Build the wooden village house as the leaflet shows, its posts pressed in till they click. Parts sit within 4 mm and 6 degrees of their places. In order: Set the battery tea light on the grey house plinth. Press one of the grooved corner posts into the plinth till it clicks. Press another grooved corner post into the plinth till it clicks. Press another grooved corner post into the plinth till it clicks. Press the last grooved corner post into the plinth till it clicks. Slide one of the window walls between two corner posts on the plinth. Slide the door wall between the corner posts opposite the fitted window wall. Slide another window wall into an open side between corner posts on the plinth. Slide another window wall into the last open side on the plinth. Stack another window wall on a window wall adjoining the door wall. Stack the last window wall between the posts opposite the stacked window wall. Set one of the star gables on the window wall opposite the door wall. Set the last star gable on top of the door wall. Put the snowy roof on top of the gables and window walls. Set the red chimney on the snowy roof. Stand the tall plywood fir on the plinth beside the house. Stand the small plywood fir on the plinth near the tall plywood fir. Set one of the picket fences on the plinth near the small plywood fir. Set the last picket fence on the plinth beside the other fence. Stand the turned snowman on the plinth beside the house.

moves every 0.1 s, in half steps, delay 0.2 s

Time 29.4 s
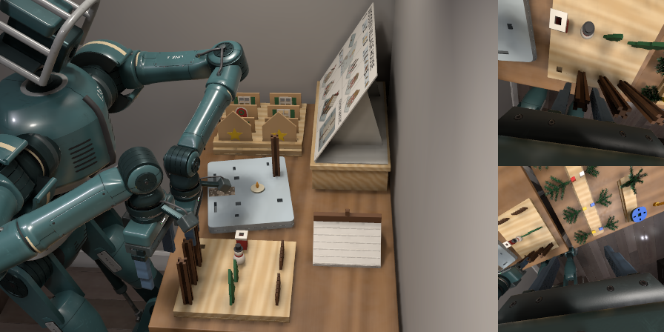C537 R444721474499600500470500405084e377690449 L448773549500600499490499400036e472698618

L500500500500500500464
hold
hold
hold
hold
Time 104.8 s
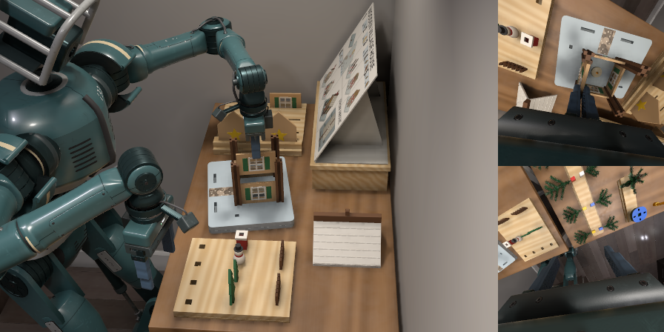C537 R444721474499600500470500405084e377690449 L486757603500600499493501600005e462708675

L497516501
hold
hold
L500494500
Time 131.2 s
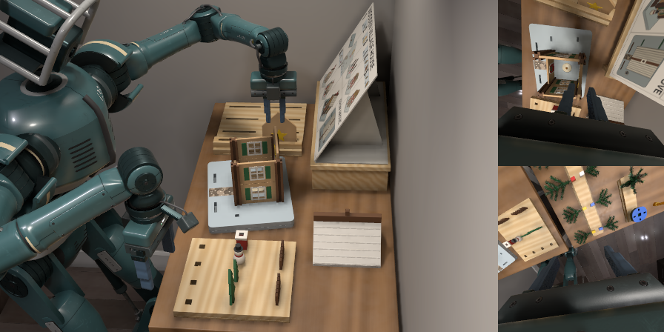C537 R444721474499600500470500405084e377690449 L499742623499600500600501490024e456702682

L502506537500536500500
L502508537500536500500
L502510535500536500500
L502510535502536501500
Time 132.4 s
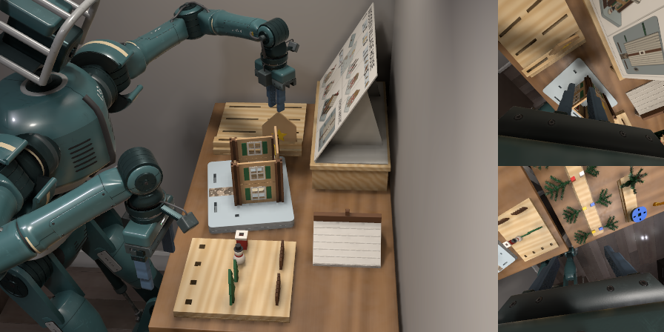C537 R444721474499600500470500405084e377690449 L500747646500600500561500421024e444705694

L500512536500536500500
L500512536499536502500
L502514535500536500500
L502514535500536500500
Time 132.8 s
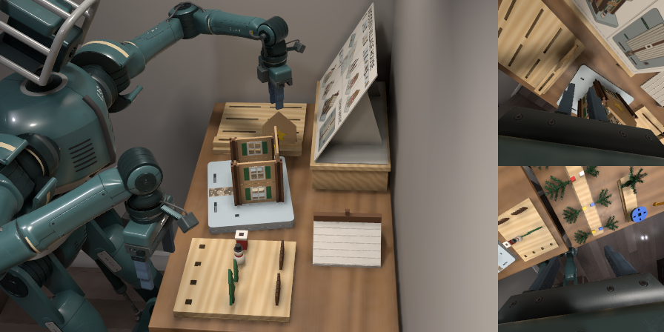C537 R444721474499600500470500405084e377690449 L500750653500600500538499407024e440706697

L500516534502534501500
L502520535500536500500
L502524535500534500500
L502526530500530500500
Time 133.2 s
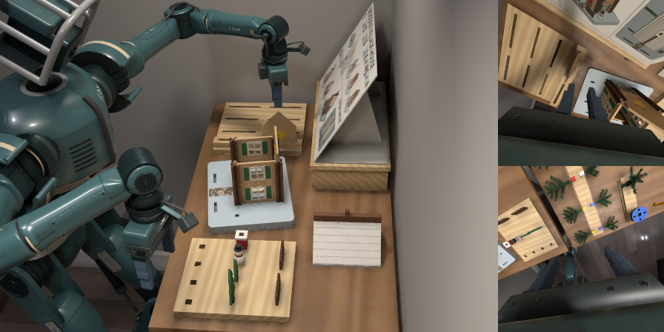C537 R444721474499600500470500405084e377690449 L501753661500600500512500401024e436707699

L500530523500524500500
L499530515500516500500
L500524506500508500500
L499512502
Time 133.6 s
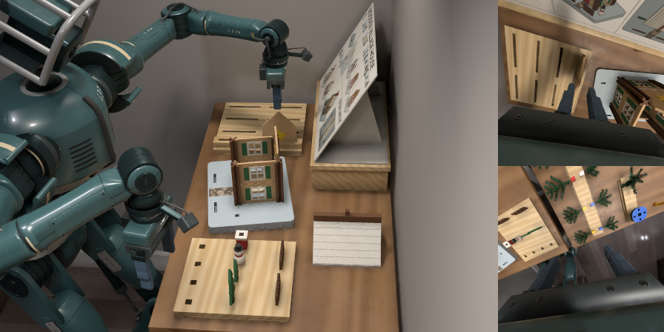C537 R444721474499600500470500405084e377690449 L501759667500600499492499400024e433708701

hold
hold
hold
L502514501
L504530501
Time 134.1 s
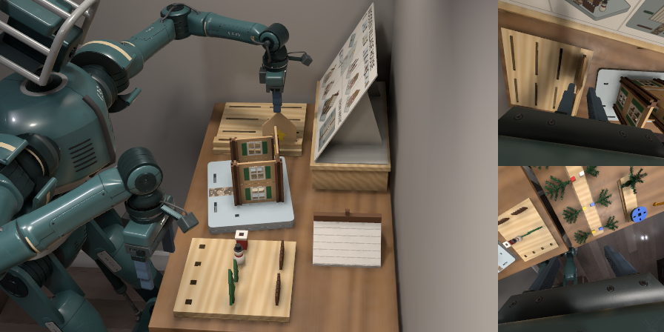C537 R444721474499600500470500405084e377690449 L501762667500600499490499401024e433708701

L502540501
L500540500
L500534500
L500526500
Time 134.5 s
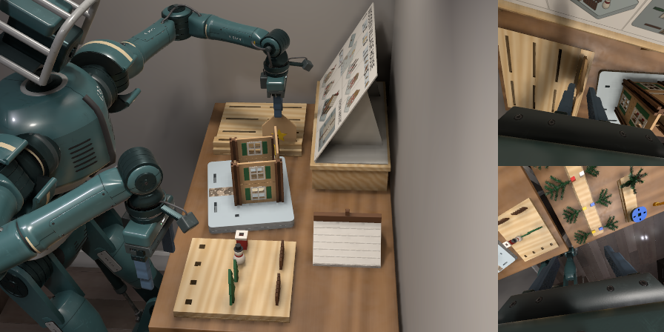C537 R444721474499600500470500405084e377690449 L501767668500600499490499401024e433709701

hold
L500504500
hold
hold
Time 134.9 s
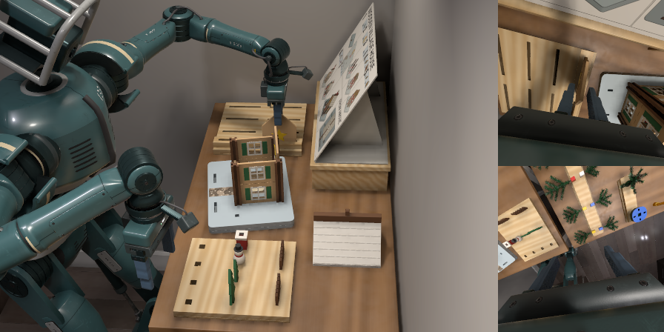C537 R444721474499600500470500405084e377690449 L501773668500600499490500401024e433710701

L500500500500500500476
hold
hold
hold
hold
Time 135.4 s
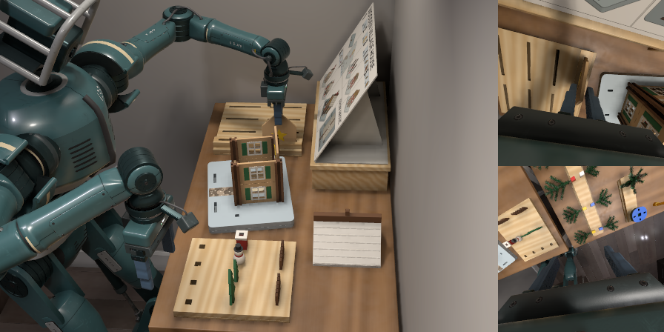C537 R444721474499600500470500405084e377690449 L501773668501600499490499401018e433710701

hold
L501486498
L501460498
L499432497500498500500
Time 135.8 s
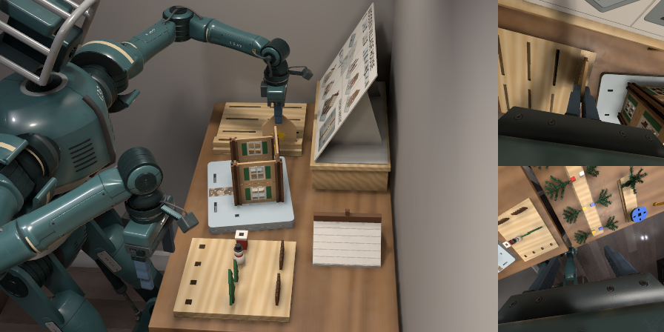C537 R444721474499600500470500405084e377690449 L501773668501600499490500401005e433710701

L497414497500496500500
L493406489500488500500
L488410479500478500500e506484494
L484422469500470500500e509484493
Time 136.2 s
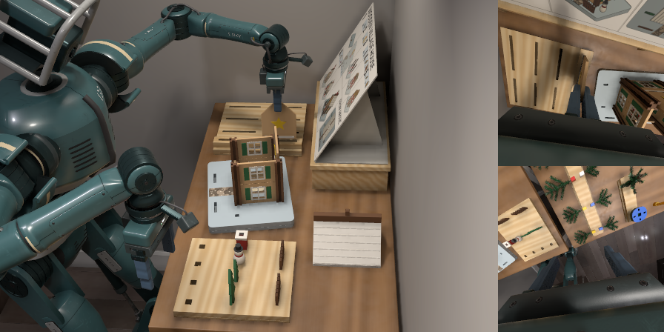C537 R444721474499600500470500405084e377690449 L501760667501600499491499400005e433708701

L481440463500466500500e506488494
L479456463500464500500e508490495
L477464462500464500500
L477470462500464500500
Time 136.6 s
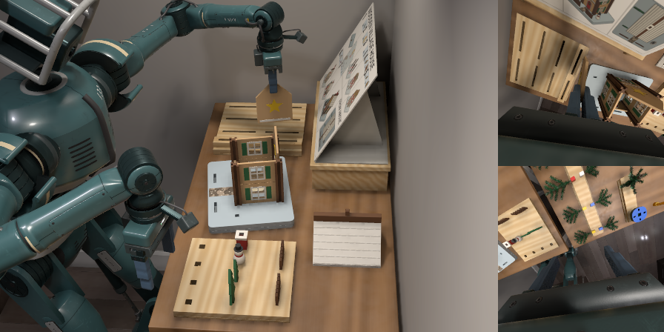C537 R444721474499600500470500405084e377690449 L498743661501600500511499401005e435705700

L479476463499464502500
L481480463499462502500
L479482465500462500500
L479484465499464497500
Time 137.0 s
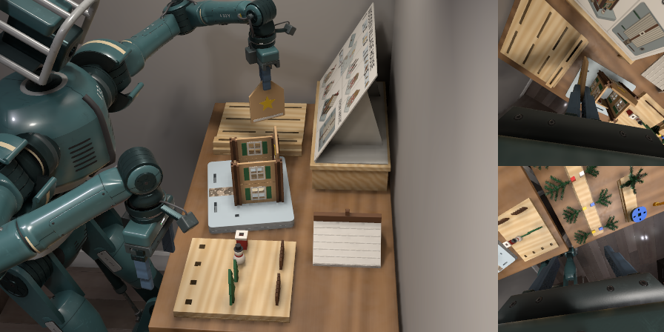C537 R444721474499600500470500405084e377690449 L493737654501600500534500406005e437704699

L479484463498464499500
L479484463499464502500
L479484463500464500500
L477484462500464500500
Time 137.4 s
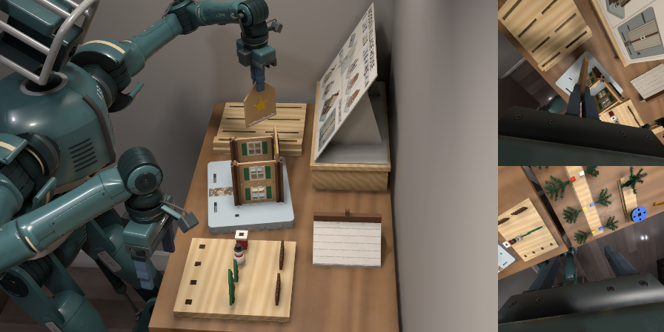C537 R444721474499600500470500405084e377690449 L488732645501600500561499421005e439703697

L479484465500464500500
L479484465500464500500
L481484463498464499500
L479486463498464499500
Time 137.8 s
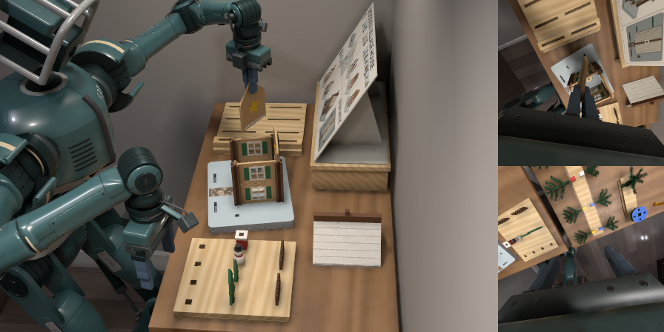C537 R444721474499600500470500405084e377690449 L484729637500600500580500440005e443701695

L479488463500464500500e516484485
L479490463499464502500e514480486
L479490463497464501500e514484486
L479496465498464499500
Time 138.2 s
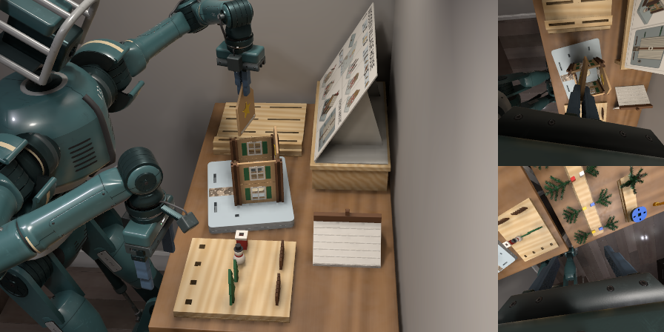C537 R444721474499600500470500405084e377690449 L479726629501600500593500463005e446699692

L477502462500464500500
L479514465500466500500
L482526468500468500500
L488536479500478500500
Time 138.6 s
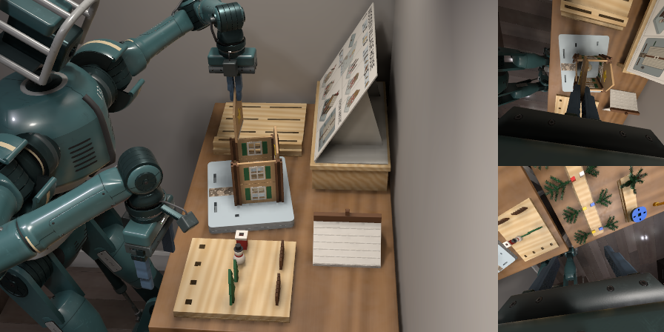C537 R444721474499600500470500405084e377690449 L474725621500600500599500489005e449696688

L493538489498488499500
L497528497
hold
L500502500
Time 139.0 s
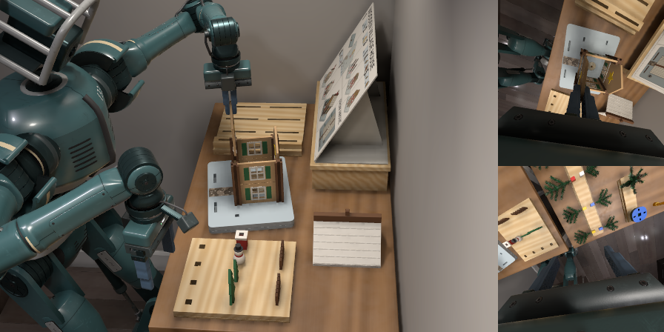C537 R444721474499600500470500405084e377690449 L472732616500600500600500506005e451697687

hold
hold
L500508500501500503500
L497518501
L498530499
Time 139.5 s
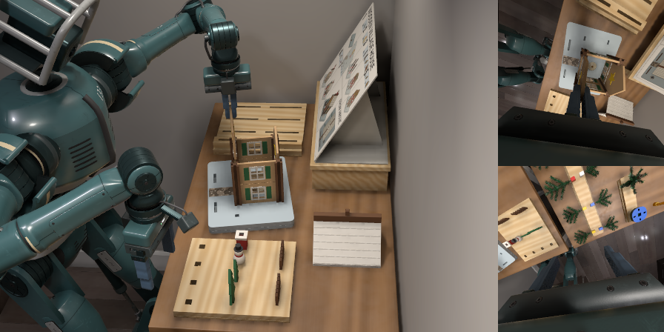C537 R444721474499600500470500405084e377690449 L472733616501600499600499507005e451698687

L498540499
L498556499
L497562501
L497556501
